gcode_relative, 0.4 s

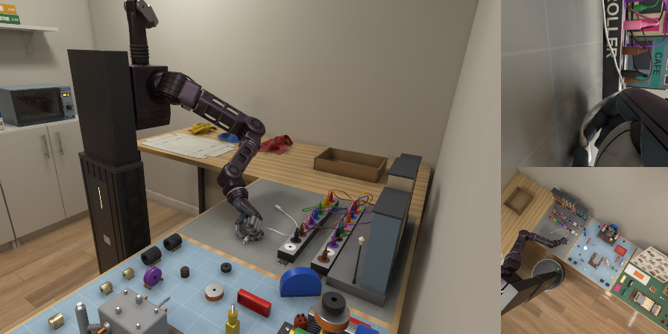R -45 -592 2, -65 -24 -72, 34 -94 1, 2, tips 14 29 91, 15 51 92, 5 37 63, -8 34 56, -17 33 50. Base. Camera -612 -1045 490, 74 58 -35, 63 -78 3

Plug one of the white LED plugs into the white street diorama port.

G91 G1 X0.0 Y0.0 Z0.0 A0.0 B0.0 C0.0 S0.0
M100 (thumb) 0.4 12.5 -5.5
M100 (index) 1.1 -6.0 -5.6
M100 (middle) 0.1 -0.1 -2.7
M100 (ring) 0.0 0.0 -2.5
M100 (little) -0.3 0.0 -2.1
